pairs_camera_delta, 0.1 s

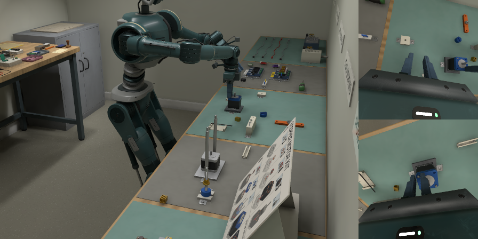R 244 -121 1870, 1 92 39, 34 -37 86, 13. L 320 -263 2034, 61 79 3, -42 36 -83, 26. Base. Camera 714, 0 -92 -40

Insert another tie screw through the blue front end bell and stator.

R: position x=+0 y=+1 z=+0 rotation rx=+0.0 ry=-14.7 rz=-6.3 | L: position x=+0 y=+0 z=+0
